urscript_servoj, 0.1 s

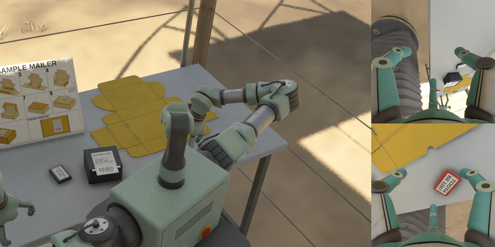R joints 23 103 -40 128 -112 70 -6, 320 -452 71, 18 6 -98, -93 -32 -19, 116, tips 0 -66 147, 57 33 147, -57 33 147. L joints 76 72 -63 136 -115 100 47, 369 257 154, 17 -29 -94, 96 26 9, 97, tips 0 56 147, 49 -28 147, -49 -28 147. Torso joints 307. Base. Camera -505 710 1291, 46 -64 -62, -75 -65 12
servoj([0.4080, 1.8008, -0.6961, 2.2402, -1.9595, 1.2157, -0.0987]) # right
rq_move(48) # right
set_thumb([0.000, -0.066, 0.147]) # right
set_index([0.057, 0.033, 0.147]) # right
set_middle([-0.057, 0.033, 0.147]) # right
servoj([1.3276, 1.2517, -1.0925, 2.3668, -2.0095, 1.7435, 0.8246]) # left
rq_move(81) # left
set_thumb([0.000, 0.056, 0.147]) # left
set_index([0.049, -0.028, 0.147]) # left
set_middle([-0.049, -0.028, 0.147]) # left
set_torso([0.307])
set_base([0.000, 0.000, 0.0000])

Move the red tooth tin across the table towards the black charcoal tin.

servoj([0.3975, 1.7905, -0.7387, 2.2389, -1.9883, 1.1711, -0.0721]) # right
rq_move(52) # right
set_thumb([0.000, -0.063, 0.147]) # right
set_index([0.056, 0.032, 0.147]) # right
set_middle([-0.056, 0.032, 0.147]) # right
servoj([1.3272, 1.2523, -1.0924, 2.3675, -2.0095, 1.7427, 0.8248]) # left
rq_move(80) # left
set_index([0.050, -0.028, 0.147]) # left
set_middle([-0.050, -0.028, 0.147]) # left
